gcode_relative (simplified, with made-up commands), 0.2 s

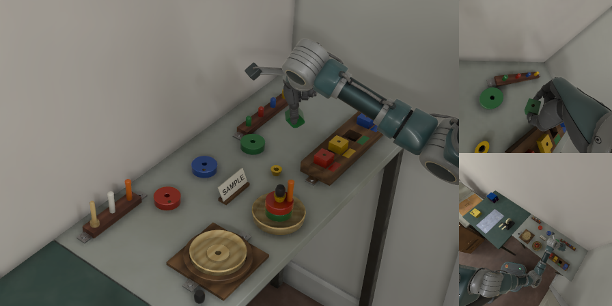R 411 -585 92, -6 -2 -100, 20 -98 1, 15, tips 15 26 124, 15 68 125, 7 45 63, -10 42 56, -22 42 51. Base. Camera 310 770 1077, 14 -76 -63, -98 -19 2

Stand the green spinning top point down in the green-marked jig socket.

G91 G1 X-20.6 Y-4.0 Z0.2 A1.0 B-6.0 C-5.9 S0.3
